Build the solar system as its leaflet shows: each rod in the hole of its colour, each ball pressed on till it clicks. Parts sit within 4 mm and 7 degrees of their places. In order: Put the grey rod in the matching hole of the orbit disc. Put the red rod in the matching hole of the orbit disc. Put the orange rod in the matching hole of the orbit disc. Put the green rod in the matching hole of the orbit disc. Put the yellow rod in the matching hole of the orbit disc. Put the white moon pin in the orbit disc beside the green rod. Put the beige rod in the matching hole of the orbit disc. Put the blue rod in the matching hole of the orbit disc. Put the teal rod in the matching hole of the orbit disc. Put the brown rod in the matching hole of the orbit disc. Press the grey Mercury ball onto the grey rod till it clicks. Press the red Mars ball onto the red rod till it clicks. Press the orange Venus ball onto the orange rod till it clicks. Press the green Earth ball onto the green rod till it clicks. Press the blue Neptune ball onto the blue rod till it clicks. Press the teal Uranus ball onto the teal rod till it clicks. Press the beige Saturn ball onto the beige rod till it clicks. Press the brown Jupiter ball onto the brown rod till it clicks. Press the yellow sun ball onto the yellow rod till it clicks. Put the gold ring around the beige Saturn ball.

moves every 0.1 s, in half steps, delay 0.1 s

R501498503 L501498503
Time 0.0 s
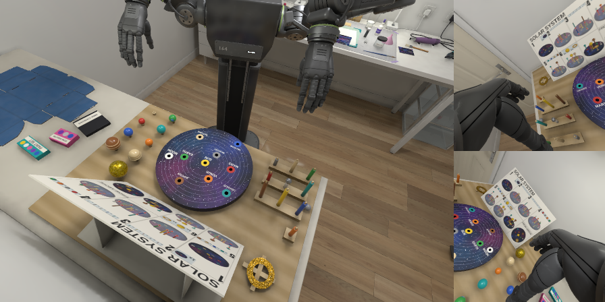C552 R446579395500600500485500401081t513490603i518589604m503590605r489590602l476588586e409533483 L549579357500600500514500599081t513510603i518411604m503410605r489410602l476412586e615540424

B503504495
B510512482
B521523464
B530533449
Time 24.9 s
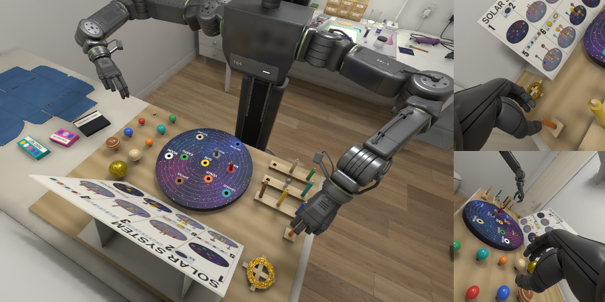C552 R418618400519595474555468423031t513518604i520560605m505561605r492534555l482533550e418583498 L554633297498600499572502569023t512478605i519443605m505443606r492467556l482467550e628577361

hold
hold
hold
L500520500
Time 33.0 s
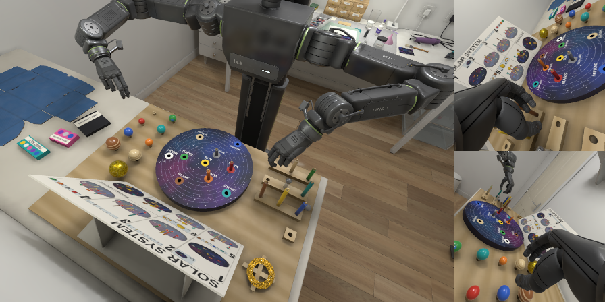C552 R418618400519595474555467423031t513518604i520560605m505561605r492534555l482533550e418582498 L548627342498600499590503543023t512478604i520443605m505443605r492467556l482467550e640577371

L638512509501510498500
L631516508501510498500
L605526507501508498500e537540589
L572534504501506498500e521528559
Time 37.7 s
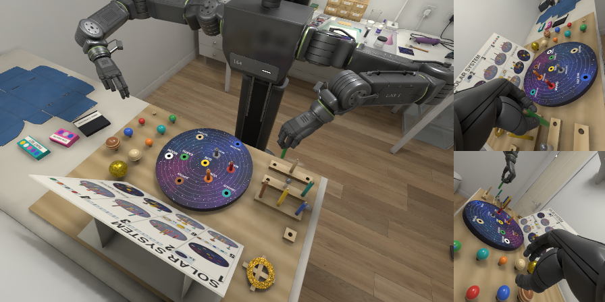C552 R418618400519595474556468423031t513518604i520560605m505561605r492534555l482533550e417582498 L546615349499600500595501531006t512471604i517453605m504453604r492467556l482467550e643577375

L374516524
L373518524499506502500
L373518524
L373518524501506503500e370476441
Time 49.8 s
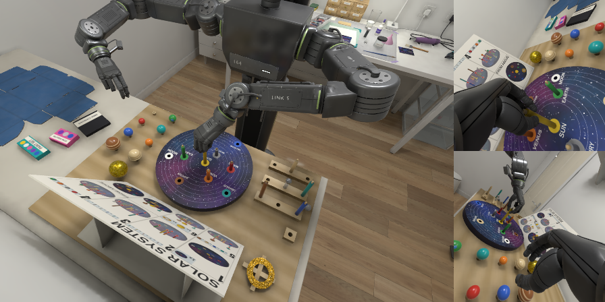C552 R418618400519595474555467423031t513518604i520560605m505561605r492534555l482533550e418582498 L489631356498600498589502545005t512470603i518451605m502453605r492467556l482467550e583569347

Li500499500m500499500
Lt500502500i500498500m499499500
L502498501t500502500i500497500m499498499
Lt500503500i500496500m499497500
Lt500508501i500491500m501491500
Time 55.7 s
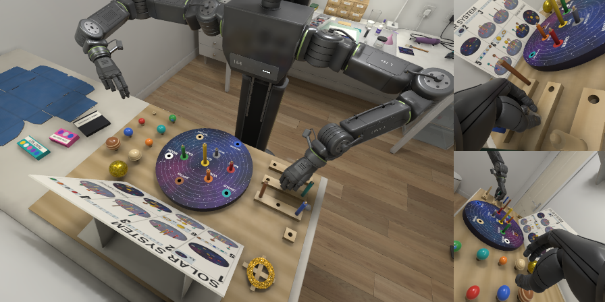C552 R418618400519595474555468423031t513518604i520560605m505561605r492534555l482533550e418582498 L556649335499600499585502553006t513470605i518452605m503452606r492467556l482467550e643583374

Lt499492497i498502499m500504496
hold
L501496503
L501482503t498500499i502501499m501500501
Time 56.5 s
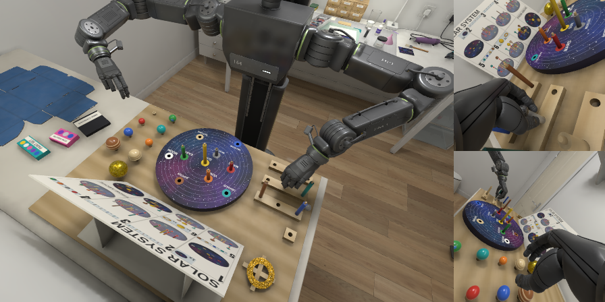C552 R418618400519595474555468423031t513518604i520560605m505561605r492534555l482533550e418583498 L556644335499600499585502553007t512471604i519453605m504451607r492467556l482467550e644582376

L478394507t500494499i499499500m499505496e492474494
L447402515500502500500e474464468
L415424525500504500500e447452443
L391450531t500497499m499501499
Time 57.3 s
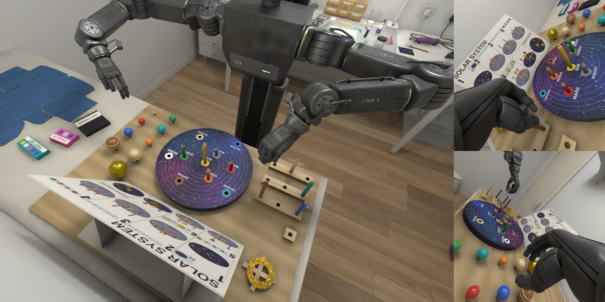C552 R418618400519595474555468423031t513518604i520560605m505561605r492534555l482533550e418582498 L532620341499600499586501551005t512469604i518452605m502451605r492467556l482467550e628570361

L374476538501504503500t500495499i498502500m501506498e374458452
L375476536499504502500e371464462
L375476536499506502500e370470473
L375476536e370476481
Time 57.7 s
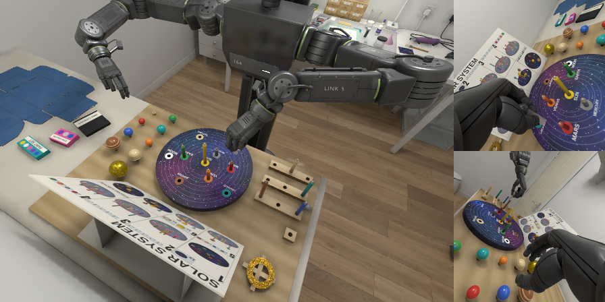C552 R418618400519595474556468423031t513518604i520560605m505561605r492534555l482533550e418582498 L510616348499600500587501549005t513469604i517452606m503452605r492467556l482467550e606562352

L375474536501504503500t499500501i502501500m500501500e371480491
L375474536501504503500i503501499e373482501
L376474534499504502500t499499501i503502499m500502500e373486510
L376476534499504502500t499496500i501501499m500503499e375492518
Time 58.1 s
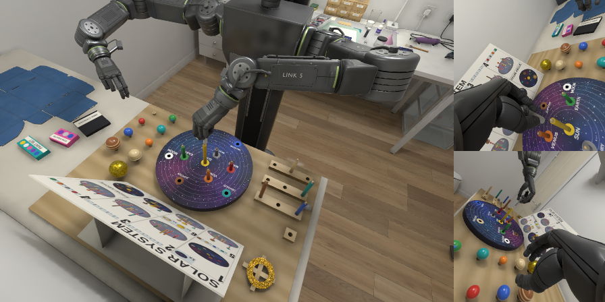C552 R418618400519595474555468423031t513518604i520560605m505561605r492534555l482533550e418582498 L487612354499600500589501546007t512471605i518452605m503451606r492467556l482467550e583558350

L379482534499504502500t499495499i499500501m500504499e379498525
L389508530498504504500t500493498i498499501m500504498e389514526
L407536526498504504500e405528522
L442572517e433542512
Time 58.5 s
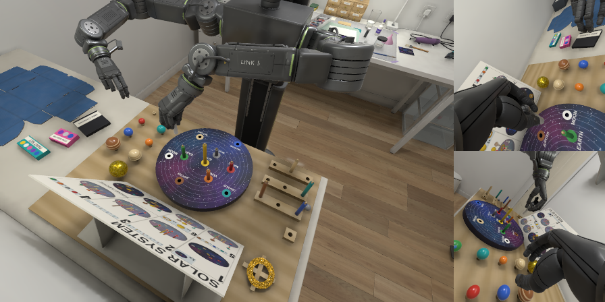C552 R418618400519595474555468423031t513518604i520560605m505561605r492534555l482533550e418582498 L466609360500600500590500544005t512470605i519452606m503451606r492467556l482467550e561557354

L471592508t499500499m501501499
L493606501t499500498i499501499m501502499
L501608498t499500497m501503498
L504598500t499498497i499501499m501504498
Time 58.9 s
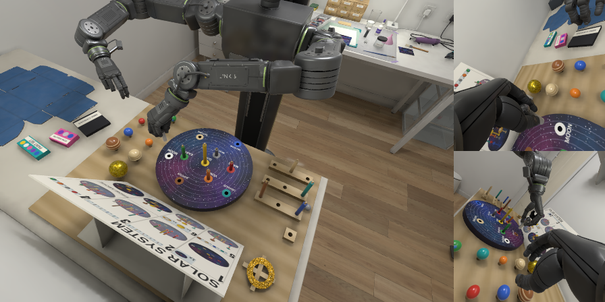C552 R418618400519595474555468423031t513518604i520560605m505561605r492534555l482533550e418582498 L457624362499600499590501543006t512470605i518452606m503451606r492467556l482467550e552565355

L504580502t500496497i500501499m500505497e489542499
L504548502t500494500e493524501
hold
hold
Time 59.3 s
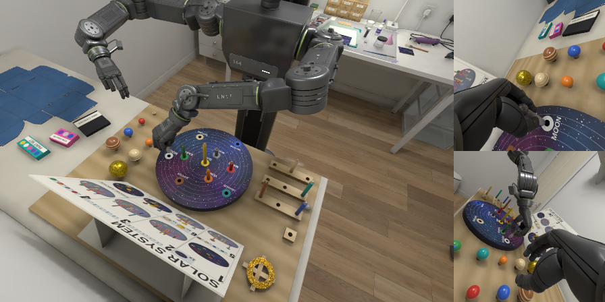C552 R418618400519595474555467423031t513518604i520560605m505561605r492534555l482533550e418582498 L457639362499600499590502543006t512471603i517452604m504453604r492467556l482467550e550573355

hold
hold
hold
hold
L504510502
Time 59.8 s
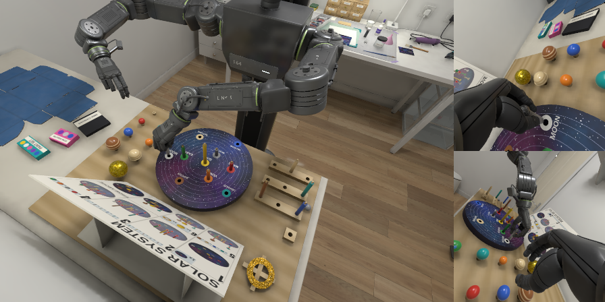C552 R418618400519595474555467423031t513518604i520560605m505561605r492534555l482533550e418583498 L458639362498600499590502543006t512471605i517452605m503452604r492467556l482467550e550573355

L504518505
L504522505
L504520502
L503518499
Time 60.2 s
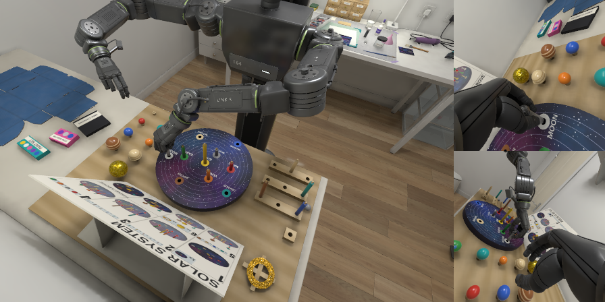C552 R418618400519595474555467423031t513518604i520560605m505561605r492534555l482533550e418583498 L458642362498600499590502543006t512471605i517452605m503452604r492467556l482467550e550575355

L501520498
L501520498
L503520499
L503514499
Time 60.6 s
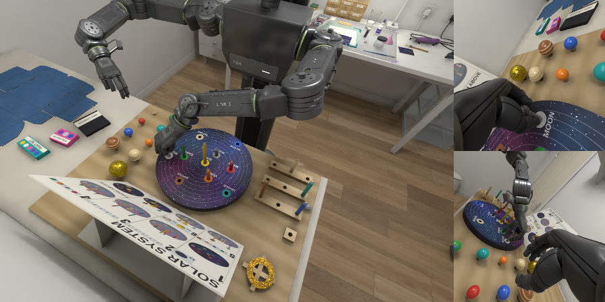C552 R418618400519595474555467423031t513518604i520560605m505561605r492534555l482533550e418583498 L458645362498600499590502543006t512471605i517452605m503452604r492467556l482467550e549577355

hold
hold
hold
Lt500497499i500500501m500500501
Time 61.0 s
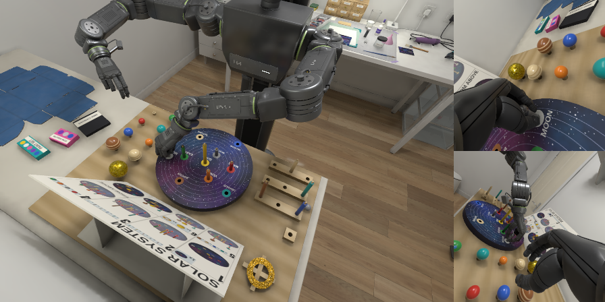C552 R418618400519595474555467423031t513518604i520560605m505561605r492534555l482533550e418583498 L458647362498600499590502543006t512471605i517452604m503452604r492467556l482467550e549578355

Lt501500500i500500501m500500501
Lt500501500i500499500m500499500
L502494501t500502500i500498499m500499499
L502474501t499503500i500497499m500498499
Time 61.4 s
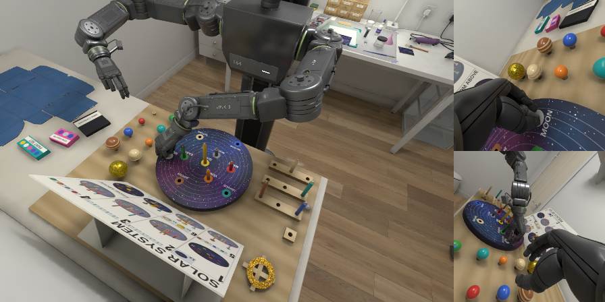C552 R418618400519595474555467423031t513518604i520560605m505561605r492534555l482533550e418583498 L458647361498600499590502543008t513472605i517451605m503451605r492467556l482467550e549578355

L502448501t500503500i500497500m500497500
L504426500t500509500i500491501m500491501e506452501
L504412500i501492501m501492501
L504394500i502494500m502494500
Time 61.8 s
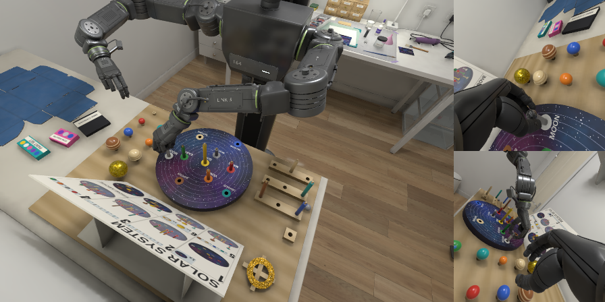C552 R418618400519595474555467423031t513518604i520560605m505561605r492534555l482533550e418583498 L458638361498600499590502543020t512478605i517445605m503445605r492467556l482467550e550574354

L511382501t500502500
L538390497500504500500
L573410495500508500500i501499500m500499500e575448485
L605450489500512500500e602466477
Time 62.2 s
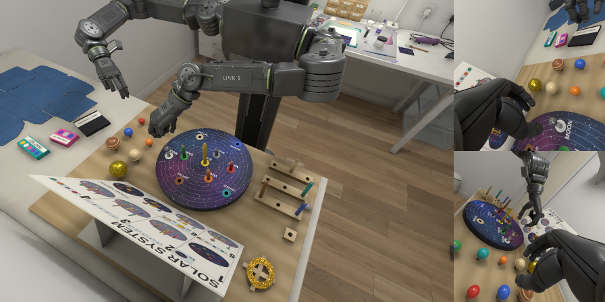C552 R418618400519595474555467423031t513518604i520560605m505561605r492534555l482533550e418582498 L461620361498600499591502542028t512481605i519441605m505441605r492467556l482467550e555564354

L626484487501514498500e622486474
L635508487503514499500e629504477
L640518487503514499500e634514485
L639520489501516498500e636520495
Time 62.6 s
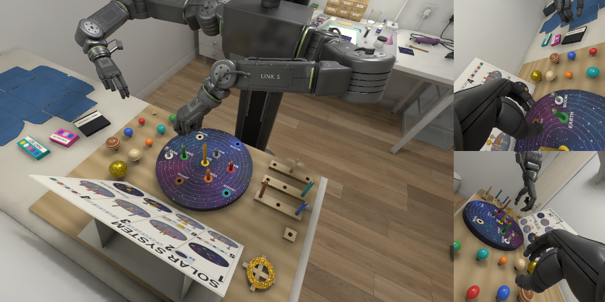C552 R418618400519595474555467423031t513518604i520560605m505561605r492534555l482533550e418582498 L482616359497600499594503535028t512481605i520440605m505440605r492467556l482467550e575560350

L640520487501516498500e641520506
L640520487501516498500
L640520487501514498500
L639520489501514498500
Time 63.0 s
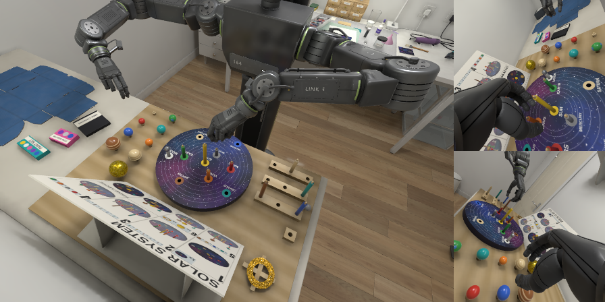C552 R418618400519595474555467423031t513518604i520560605m505561605r492534555l482533550e418582498 L506619356497600499597503526028t512481605i520440605m505440605r492467556l482467550e600563351

L637522488501514498500
L637522488501514498500
L638522486501516498500
L640520487501516498500
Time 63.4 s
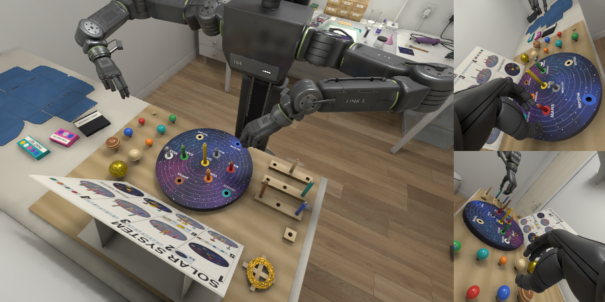C552 R418618400519595474555467423031t513518604i520560605m505561605r492534555l482533550e418582498 L529623354497600499598503518028t512481605i520440605m505440605r492467556l482467550e625570359

L640520487501516498500
L637520488501514498500
L630522489502514496500
L604530491502510496500
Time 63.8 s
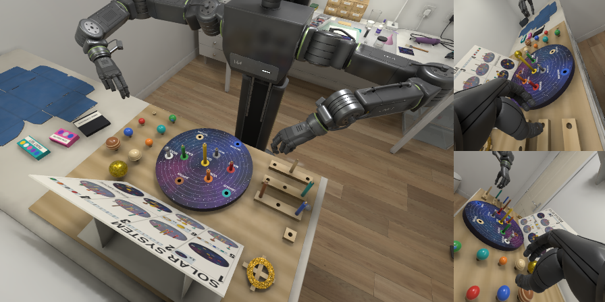C552 R418618400519595474555467423031t513518604i520560605m505561605r492534555l482533550e418582498 L553626352497600499600503509028t512481605i520440605m505440605r492467556l482467550e645579377

L573538495501508498500
L539530498
hold
hold
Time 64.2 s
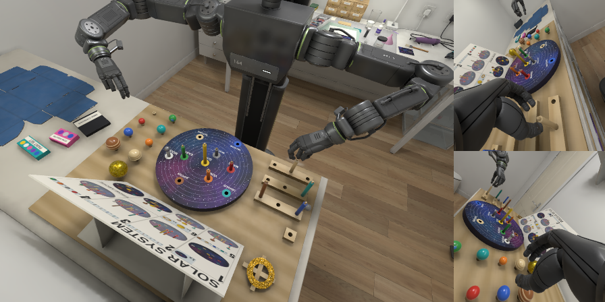C552 R418618400519595474555468423031t513518604i520560605m505561605r492534555l482533550e417583498 L565631351497600500600503504028t512481605i520440605m505440605r492467556l482467550e652584388

hold
L502500501
L502504501
L499520502
L498538504
L498546504
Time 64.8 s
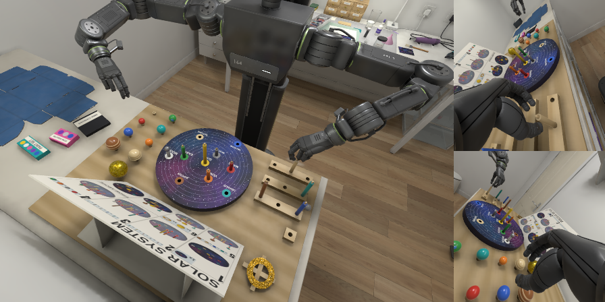C552 R418618400519595474555468423031t513518604i520560605m505561605r492534555l482533550e417583498 L565633351498600500600502504028t512481605i520440605m505440605r492467556l482467550e652584388

L501542503
L501526503
hold
hold
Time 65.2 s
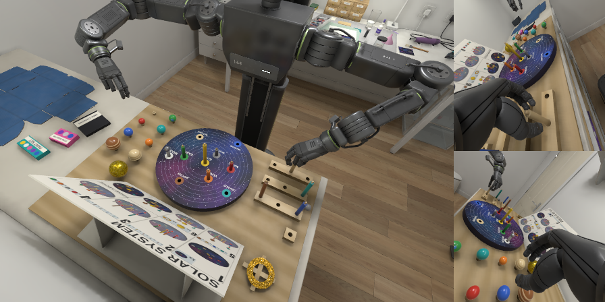C552 R418618400519595474555468423031t513518604i520560605m505561605r492534555l482533550e418583498 L565640351498600500600502504028t512481605i520440605m505440605r492467556l482467550e651584387

hold
Lt501492500i498506500m498506500
L502500501t501488500i498506501m498507502
Li498506501m499507501
Li499507500m500507500
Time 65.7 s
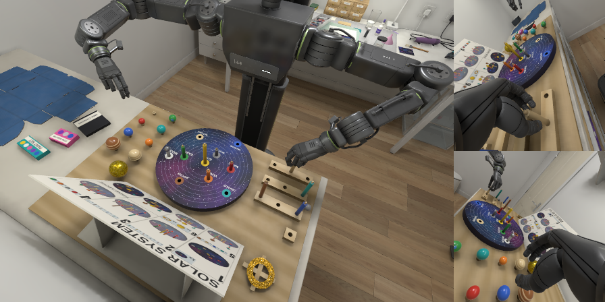C552 R418618400519595474555468423031t513518604i520560605m505561605r492534555l482533550e418583498 L565640351498600500600502504018t513475605i518444605m503445606r492467556l482467550e651584387

Li500506500
Li500505499
Lm500503498
Lt500498499m500504498
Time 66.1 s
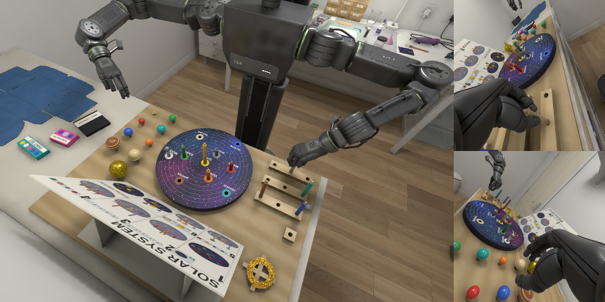C552 R418618400519595474555468423031t513518604i520560605m505561605r492534555l482533550e418583498 L565640351498600500600502504007t513470605i518451606m503451606r492467556l482467550e651584387

Lt500496498i500502499m500505497
Lt499495498m501505498
Lt499494497
Lt499493498i499502500m501504499
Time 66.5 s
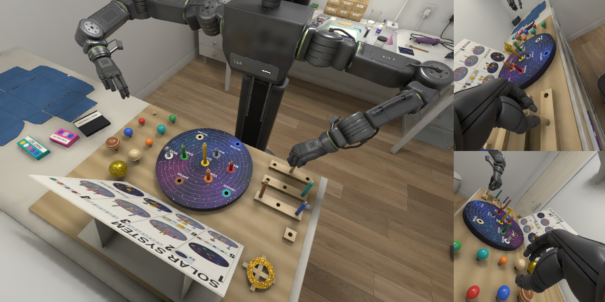C552 R418618400519595474555468423031t513518604i520560605m505561605r492534555l482533550e418583498 L565640351498600500600502504005t514470604i518452605m503453605r492467556l482467550e651584387

hold
L501496503
L501482503
L501464503
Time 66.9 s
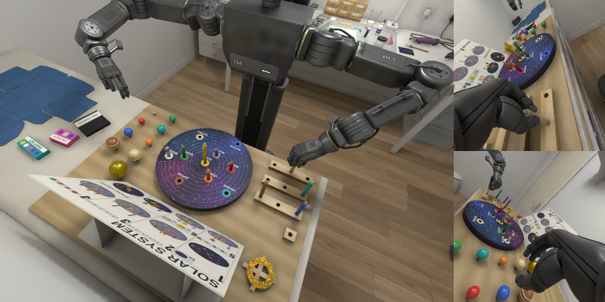C552 R418618400519595474555468423031t513518604i520560605m505561605r492534555l482533550e418583498 L565640351498600500600502504005t513470604i517452606m504452605r492467556l482467550e651584387

L499444502
L491436504
L456444520
L418462536
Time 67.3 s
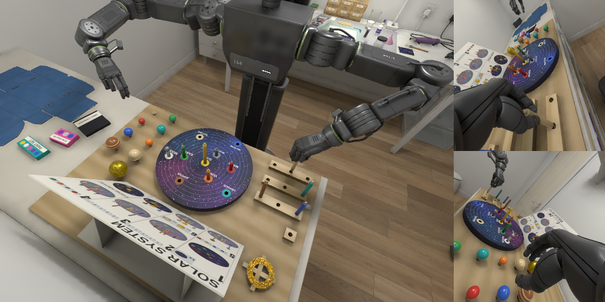C552 R418618400519595474555468423031t513518604i520560605m505561605r492534555l482533550e418582498 L564632351498600500600502504005t513470604i517452606m504452605r492467556l482467550e652584388

Re499500502 L389480548500500500500e442464413
L377492553500498500500
L376498555
L375500557
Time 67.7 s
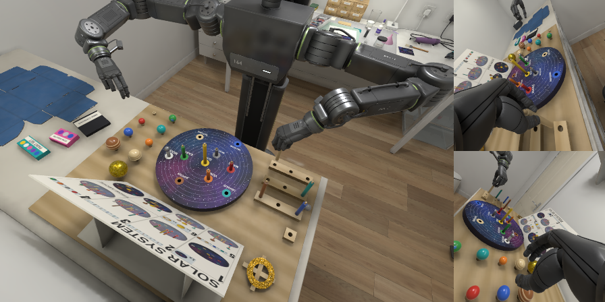C552 R418618400519595474555468423031t513518604i520560605m505561605r492534555l482533550e418582498 L547627358499600500600501505005t513470604i517452606m504452605r492467556l482467550e643578375

L375500558
L375500558e362462414
L374500556501498503500e351468427
L374500556e344476441
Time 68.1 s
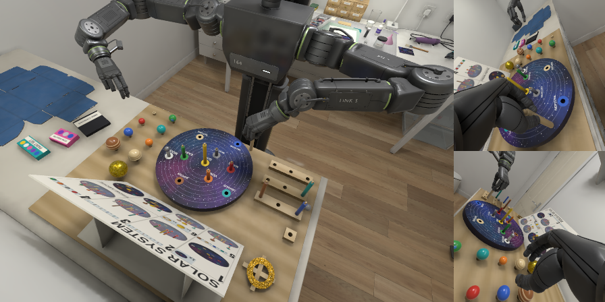C552 R418618400519595474556468423031t513518604i520560605m505561605r492534555l482533550e418582498 L525628367499600500600501505005t513470604i517452606m504452605r492467556l482467550e622571358

L374500556e341486455
L375500557499498502500e342492469
L376500555e346498483
L382502553e352504497
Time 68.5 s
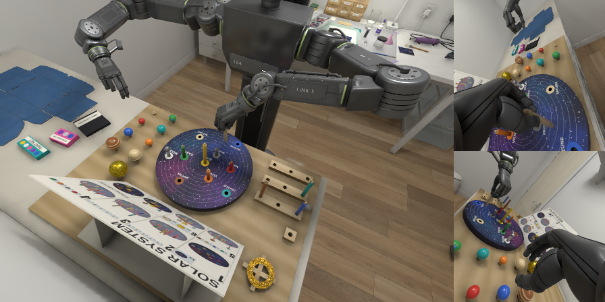C552 R418618400519595474555468423031t513518604i520560605m505561605r492534555l482533550e418582498 L503628376500600500600500506005t513470604i517452606m504452605r492467556l482467550e594567349

L405512543e383510504
L432520530
L465518515
L487510507
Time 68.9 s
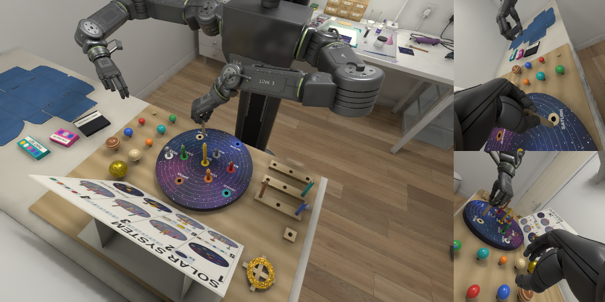C552 R418618400519595474555468423031t513518604i520560605m505561605r492534555l482533550e418582498 L485629384500600500600500507005t513470604i517452606m504452605r492467556l482467550e572568349

hold
hold
L502500501
L500502500
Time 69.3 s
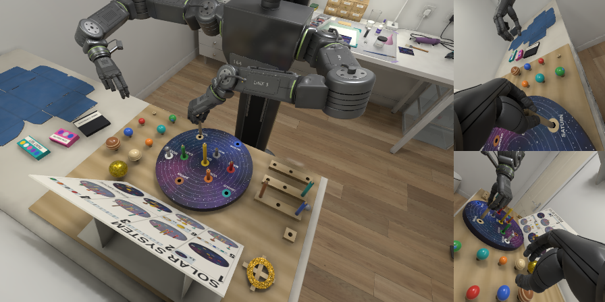C552 R418618400519595474555467423031t513518604i520560605m505561605r492534555l482533550e418582498 L483631385499600500600501507005t513470604i517452606m504452605r492467556l482467550e570569349

L498510499
L496518498
L498520499
L500518500
